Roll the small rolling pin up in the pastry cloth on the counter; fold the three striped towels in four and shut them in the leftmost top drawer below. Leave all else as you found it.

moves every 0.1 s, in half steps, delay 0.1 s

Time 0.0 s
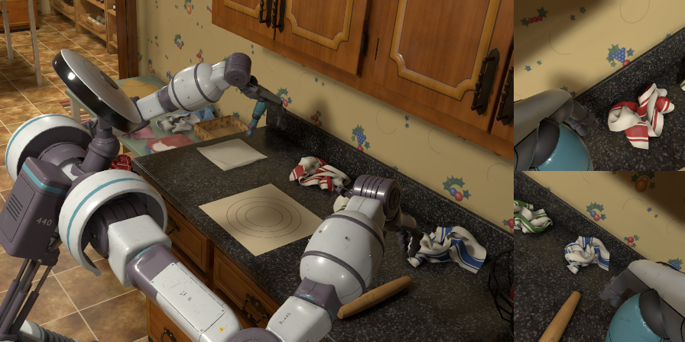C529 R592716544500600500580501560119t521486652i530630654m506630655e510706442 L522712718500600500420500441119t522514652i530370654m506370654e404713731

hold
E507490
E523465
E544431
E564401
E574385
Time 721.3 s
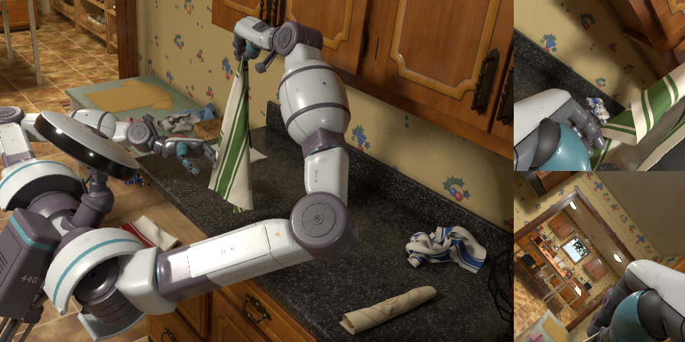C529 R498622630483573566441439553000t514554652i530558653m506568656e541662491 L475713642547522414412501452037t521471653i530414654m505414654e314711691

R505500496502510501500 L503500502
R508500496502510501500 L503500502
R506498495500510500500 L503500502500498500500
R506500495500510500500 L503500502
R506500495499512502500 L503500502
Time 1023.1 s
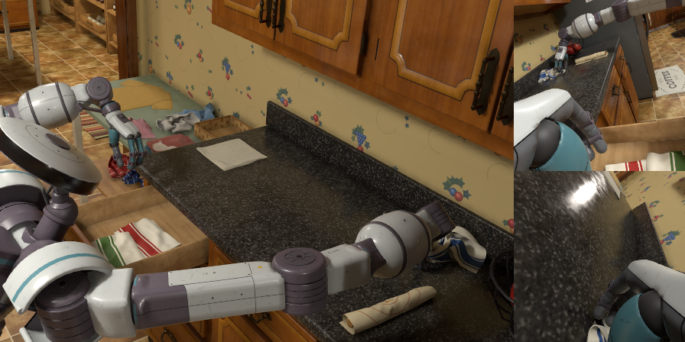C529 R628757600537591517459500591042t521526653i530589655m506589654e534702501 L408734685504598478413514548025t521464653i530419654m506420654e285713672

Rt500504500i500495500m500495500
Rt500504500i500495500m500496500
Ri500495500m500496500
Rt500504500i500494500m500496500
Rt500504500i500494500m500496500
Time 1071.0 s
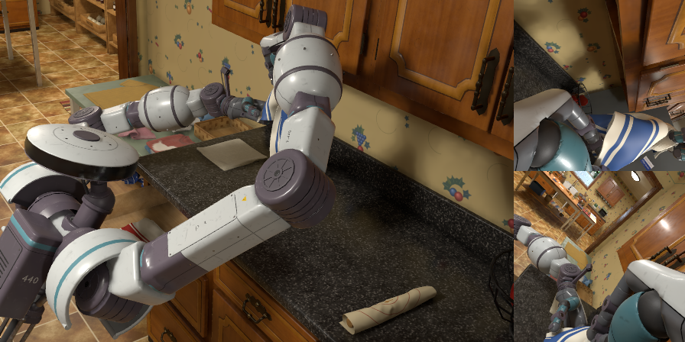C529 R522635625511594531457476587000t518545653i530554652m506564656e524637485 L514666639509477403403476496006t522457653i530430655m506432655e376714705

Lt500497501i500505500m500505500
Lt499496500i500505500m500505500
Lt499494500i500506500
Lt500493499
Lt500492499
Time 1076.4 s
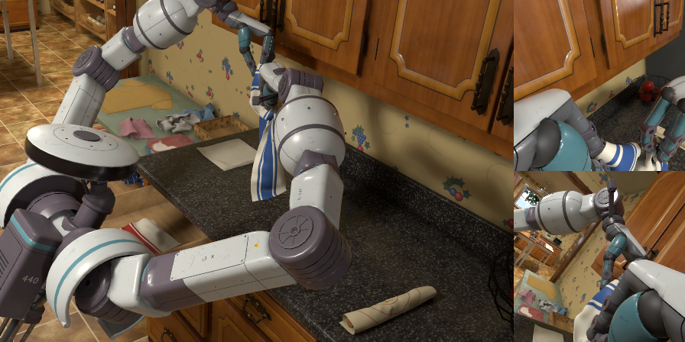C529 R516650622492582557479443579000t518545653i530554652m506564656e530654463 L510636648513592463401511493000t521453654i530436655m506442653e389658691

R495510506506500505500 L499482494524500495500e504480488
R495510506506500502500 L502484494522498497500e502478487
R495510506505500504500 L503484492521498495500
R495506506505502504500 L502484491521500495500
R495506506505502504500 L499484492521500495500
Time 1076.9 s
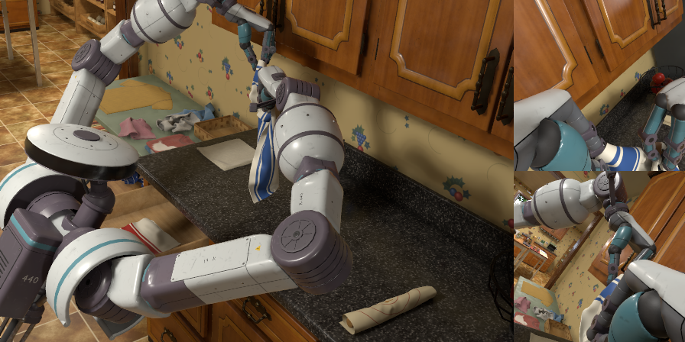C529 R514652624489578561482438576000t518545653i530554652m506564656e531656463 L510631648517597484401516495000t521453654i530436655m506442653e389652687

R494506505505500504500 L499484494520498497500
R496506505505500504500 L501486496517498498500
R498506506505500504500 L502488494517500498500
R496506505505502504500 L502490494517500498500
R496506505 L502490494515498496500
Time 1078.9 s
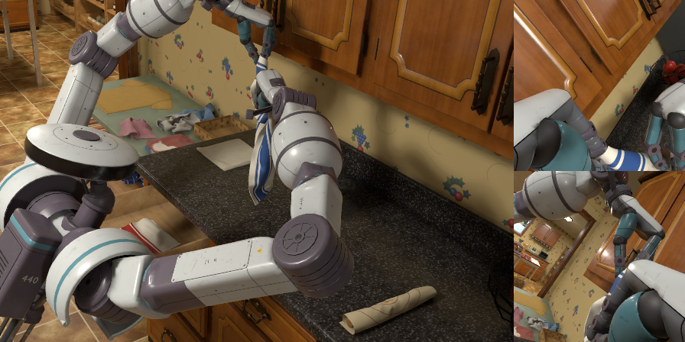C529 R512654627487574566486433573000t518545653i530554652m506564656e532657462 L511627646520598505402521498000t521452654i530436655m506442653e389645682

hold
hold
hold
hold
hold
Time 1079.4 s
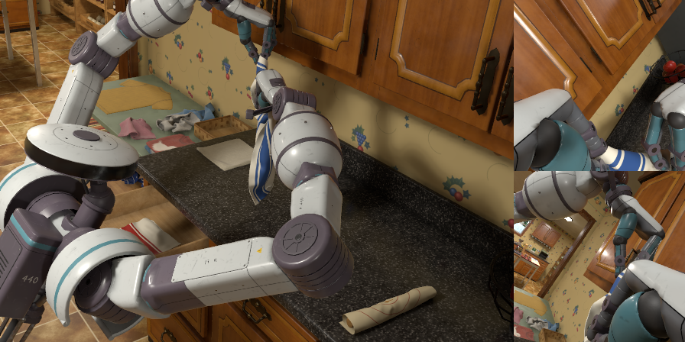C529 R512654627487574566486433573000t518545653i530554652m506564656e532657462 L511627646520598506402521498000t520452654i530436655m506442653e389645682

hold
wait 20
Rt504511497i500505502m500498498
Rt503497499i501516504m500511499
Rt503484501i501529504m500516500
Rt503481501i501530501m500522500
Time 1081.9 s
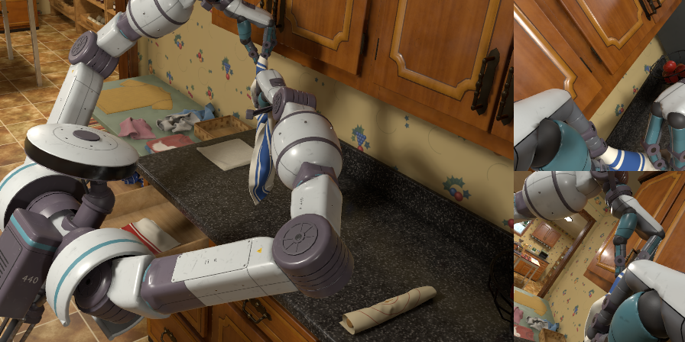C529 R512654627487574566486433573000t519545653i530558653m506567655e532657462 L511627646520598506402521498000t520452654i530436655m506442653e389645682

Rt501486501i500521499
Ri499510498
hold
hold
hold
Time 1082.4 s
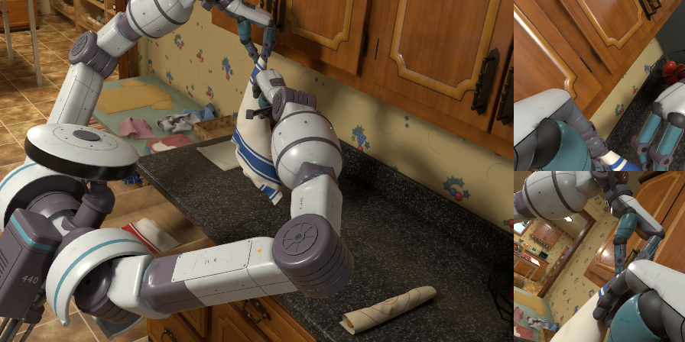C529 R512654627487574566486433573040t521528654i530588655m506588655e532657462 L511627646520598506402521498000t520452654i530436655m506442653e389645682

hold
hold
hold
hold
hold
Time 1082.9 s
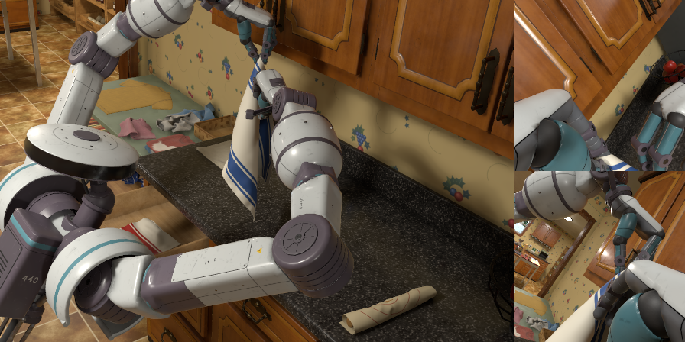C529 R512654627487574566486433573041t521527654i530588654m506589655e532657462 L511627646520598506402521498000t520452654i530436655m506442653e389645682

hold
hold
R501502498
hold
hold
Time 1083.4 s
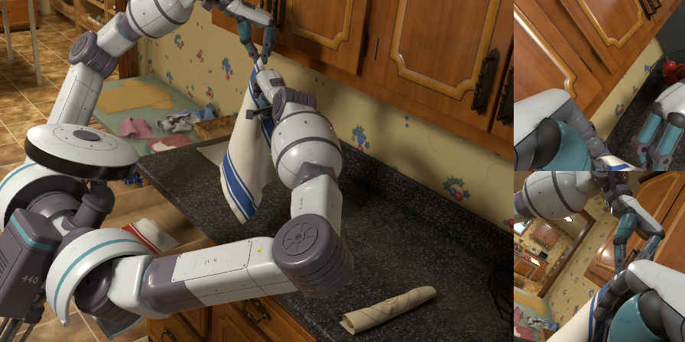C529 R512654626487574566486433573041t521527654i530588654m506589655e532657462 L511627646520598506402521498000t520452654i530436655m506442653e389645682

hold
hold
R506492485 L500498500
R517484468 L500494500
R522480454 L500492500
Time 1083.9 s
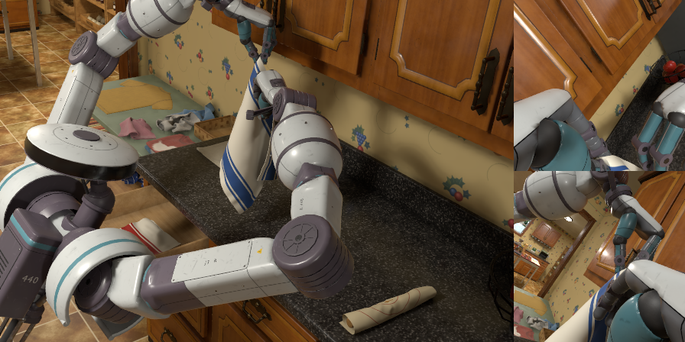C529 R513654626487574566486433573041t522527654i530588654m506589655e532658461 L510627646520598505402521498000t520452654i530436655m506442653e389645682

R522482454 L500492497
R521486458 L500492500
R520488463t500501499m500499499 L500492500
R520494470495500506500 L499492502501500498500
R521500475492502514500t500501500m500499500 L498492499
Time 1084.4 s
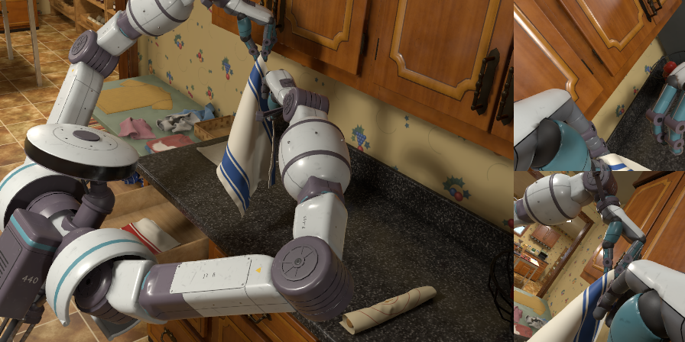C529 R518650615487574566486433573040t522528654i530588654m506588655e532664453 L511625646520598506402521498000t520452654i530436655m506442653e390644681

R521510481489504519500t500503500 L498492499504502498500
R520516483488506523500t500508499i500497500m500498500 L498492499504502498500e504502501
R524524485487506525500t500501500i500498500m500499500 L497492500504502498500
R525530486485506526500t500504500i500498500m500498500 L497492500502500497500
R527538487484506528500t500497501i500500501 L497490500504502495500
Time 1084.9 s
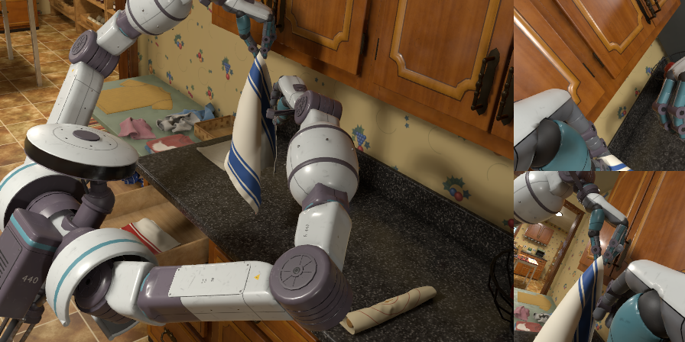C529 R523653609476577560500438579033t522533653i530586654m506587654e531666450 L510623646522597508403522499000t520452654i530436655m506442653e390644681

R526542489484506528500t500501500i500499500 L494490501505502496500
R523548492484506528500t500498500m500499500 L494492501504502498500
R521550495484506528500t499500500i500498500m500498500 L496492499502500497500
R521554498484508528500t500502500i500498500m500499500 L497492500504502495500
R518552499486508529500t500501500i501500500m500499500 L496494502505502496500
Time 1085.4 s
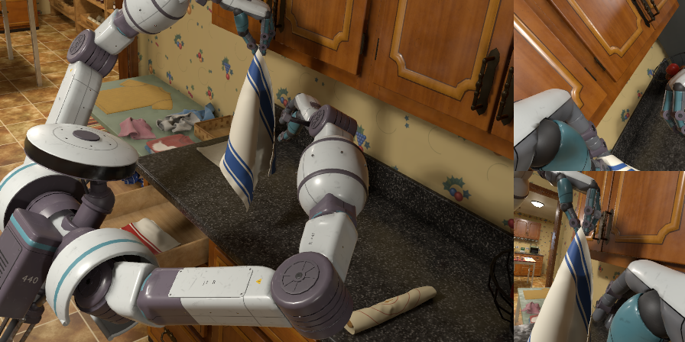C529 R528663606461576552517451585033t522532653i529585654m506585655e532669449 L509621646525596511403525501000t520452654i530436655m506442653e388643681

R514550501489508529500t500501500i500499500m500499500 L497496500
R512548501493510530500 L497494498502500497500
R509548502497512530500i500499500e510540490
R509548502503514530500i500499500e510550483 L498496499501502498500
R509548502506514529500e509552482 L500496497
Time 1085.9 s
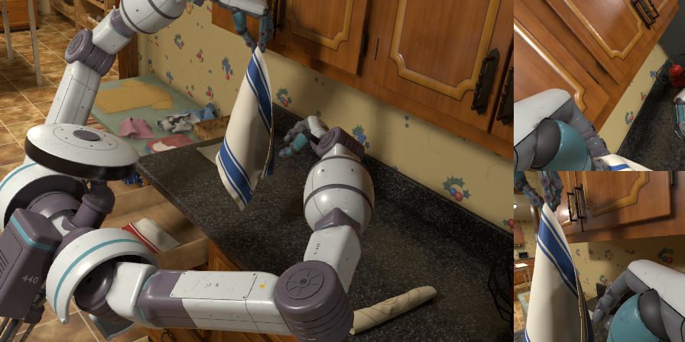C529 R531676606444567549536467587030t521533653i530583655m506583655e533674447 L508619647528595513404528503000t520452654i530436655m506442653e387643681

R507548500507514530500e505550479 L500494497501502498500
R504548501506514529500e503544480
R504546501506514529500e501542481 L498496499501500498500
R503548502506514529500t500501500i500499500m500499500e502542484 L497496500
R503548502504514528500e502542487 L497496500503502500500
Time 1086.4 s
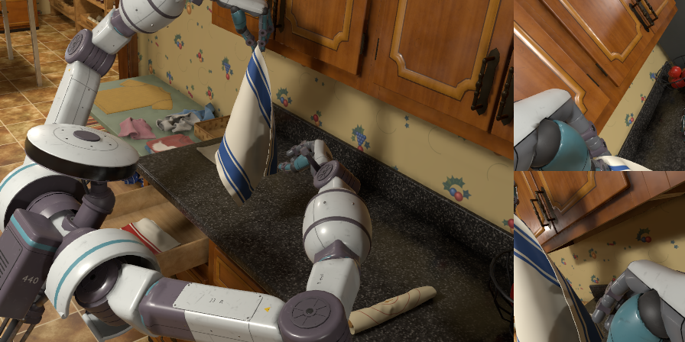C529 R533687607436550558553474581030t521533653i530583655m506583655e535686443 L508618646529595514404529504000t520452654i530436655m506442653e387643681

R502546504505514526500e501538486 L498498499
R502544504505512526500e501536488 L498498499501500498500
R502542504504512525500e502534491
R500540503505512524500e500530490 L498498499501500498500
R500540503505512524500e500530493 L498500499
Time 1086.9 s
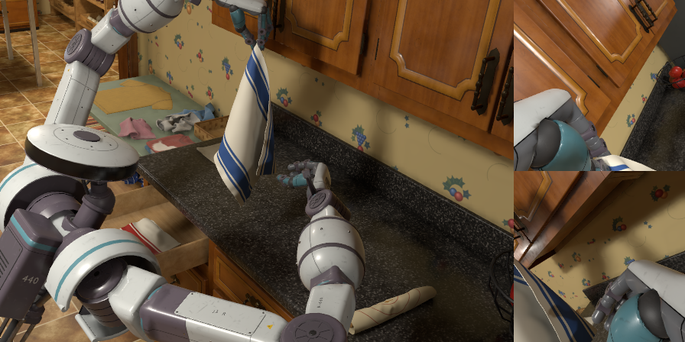C529 R533699608433529569568487572028t521534653i530582654m506582654e535696440 L508617646530594515405530505000t520452654i530436655m506442653e386643681

R498540503505510521500e500526493
R498538503503510520500m500499500e501522496 L500498500500502500500
R498536503503510520500 L500498500
R499532504504508518500
R498530503504508515500 L498500499501500498500
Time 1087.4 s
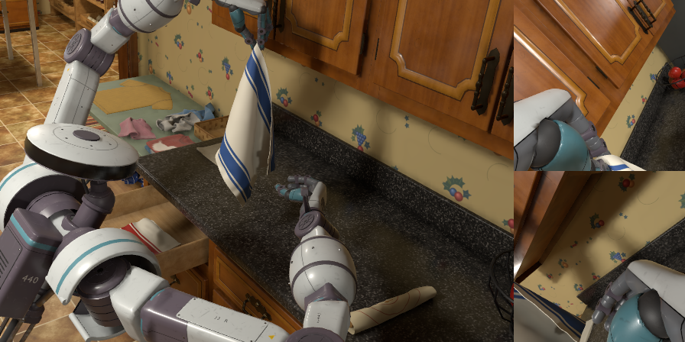C529 R533708609436514576576498564027t521534653i530582654m506581654e535702438 L508617646531594515405530506000t520452654i530436655m506442653e386643681

R499518502
R500504500499502504500
R500500500
hold
hold
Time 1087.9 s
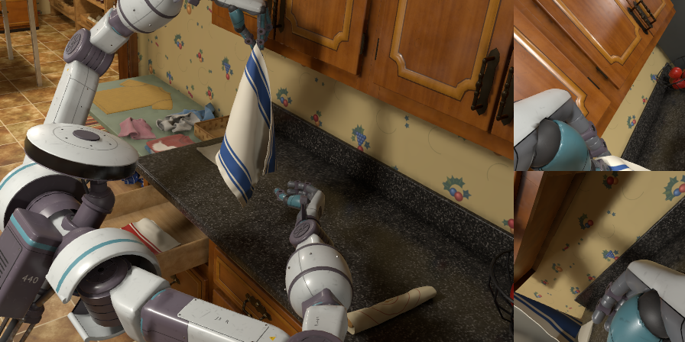C529 R533711610438509578579504562027t521534653i530582654m506581654e535703438 L508617646531594516405531506000t520452654i530436655m506442653e386643681

hold
hold
hold
hold
hold
